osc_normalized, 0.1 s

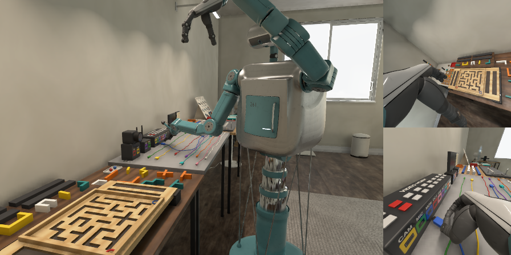R 244 -747 27, 37 -50 -78, -79 -62 2, 0, tips 18 41 104, 20 52 105, 7 43 64. L 559 99 574, 0 0 -100, -100 0 0, 96, tips 15 12 123, 21 -106 124, 4 -106 125. Base. Camera 1066 794 436, -55 -81 -18, -83 56 0

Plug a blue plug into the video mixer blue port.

[-0.002, 0.001, 0.006, 0.000, 0.000, 0.000, 1.00, -0.004, -0.024, 0.028, -0.007, 0.023, 0.025, -0.003, 0.000, 0.032, 0.000, 0.000, 0.000, 0.000, 0.000, 0.000, -1.00, 0.000, 0.000, 0.000, 0.000, 0.000, 0.000, 0.000, 0.000, 0.000, 0.000, 0.000, 0.000]
